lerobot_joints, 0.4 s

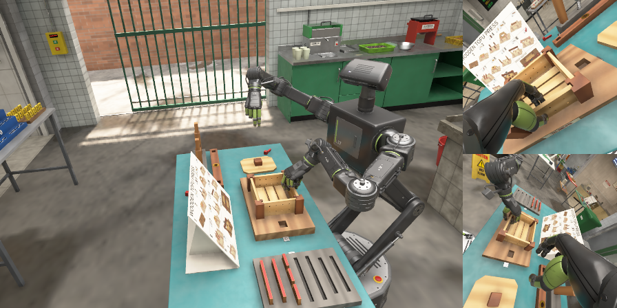R joints 121 70 -88 104 122 -82 -20, 403 -272 307, 0 0 -100, 50 87 0, 46, tips 15 16 124, 24 77 125, 6 77 125, -10 40 66, -21 39 59. L joints 83 26 -86 131 47 -92 87, 376 5 94, 1 -3 -100, -96 28 -2, 19, tips 15 -30 125, 24 -64 125, 7 -64 126, -10 -41 64, -22 -40 58. Torso joints 343. Base. Camera 997 945 903, -30 -82 -49, -92 38 -6
{"right_j1.pos": 120.6, "right_j2.pos": 70.5, "right_j3.pos": -88.1, "right_j4.pos": 103.7, "right_j5.pos": 121.9, "right_j6.pos": -82.4, "right_j7.pos": -19.9, "right_grip.pos": 48, "right_thumb_x.pos": 14.9, "right_thumb_y.pos": 16.1, "right_thumb_z.pos": 124.1, "right_index_x.pos": 23.5, "right_index_y.pos": 77.2, "right_index_z.pos": 125.3, "right_middle_x.pos": 6.3, "right_middle_y.pos": 77.2, "right_middle_z.pos": 125.1, "right_ring_x.pos": -10.2, "right_ring_y.pos": 40.4, "right_ring_z.pos": 66.3, "right_little_x.pos": -21.4, "right_little_y.pos": 38.9, "right_little_z.pos": 59.3, "left_j1.pos": 82.9, "left_j2.pos": 26.3, "left_j3.pos": -86.5, "left_j4.pos": 131.4, "left_j5.pos": 47.4, "left_j6.pos": -91.8, "left_j7.pos": 87.1, "left_grip.pos": 20, "left_thumb_x.pos": 15.2, "left_thumb_y.pos": -29.6, "left_thumb_z.pos": 124.6, "left_index_x.pos": 24.1, "left_index_y.pos": -63.9, "left_index_z.pos": 125.4, "left_middle_x.pos": 6.7, "left_middle_y.pos": -64.1, "left_middle_z.pos": 125.7, "left_ring_x.pos": -9.7, "left_ring_y.pos": -41.2, "left_ring_z.pos": 64.4, "left_little_x.pos": -21.7, "left_little_y.pos": -39.5, "left_little_z.pos": 57.5, "t1.pos": 342.9, "forward.pos": 0.0, "left.pos": 0.0, "turn_left.pos": 0.0}

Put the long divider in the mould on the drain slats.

{"right_j1.pos": 120.6, "right_j2.pos": 70.5, "right_j3.pos": -88.1, "right_j4.pos": 103.7, "right_j5.pos": 121.9, "right_j6.pos": -82.4, "right_j7.pos": -19.9, "right_grip.pos": 48, "right_thumb_x.pos": 14.8, "right_thumb_y.pos": 16.3, "right_thumb_z.pos": 124.0, "right_index_x.pos": 23.5, "right_index_y.pos": 77.3, "right_index_z.pos": 125.3, "right_middle_x.pos": 6.3, "right_middle_y.pos": 77.1, "right_middle_z.pos": 125.2, "right_ring_x.pos": -10.3, "right_ring_y.pos": 40.5, "right_ring_z.pos": 66.5, "right_little_x.pos": -21.0, "right_little_y.pos": 38.9, "right_little_z.pos": 59.3, "left_j1.pos": 86.0, "left_j2.pos": 28.3, "left_j3.pos": -82.1, "left_j4.pos": 131.6, "left_j5.pos": 53.3, "left_j6.pos": -92.6, "left_j7.pos": 84.3, "left_grip.pos": 21, "left_thumb_x.pos": 15.3, "left_thumb_y.pos": -29.7, "left_thumb_z.pos": 124.7, "left_index_x.pos": 24.2, "left_index_y.pos": -64.1, "left_index_z.pos": 125.5, "left_middle_x.pos": 6.7, "left_middle_y.pos": -64.1, "left_middle_z.pos": 125.7, "left_ring_x.pos": -9.8, "left_ring_y.pos": -40.2, "left_ring_z.pos": 65.4, "left_little_x.pos": -21.7, "left_little_y.pos": -39.5, "left_little_z.pos": 59.3, "t1.pos": 342.9, "forward.pos": -0.1, "left.pos": 0.0, "turn_left.pos": 0.0}
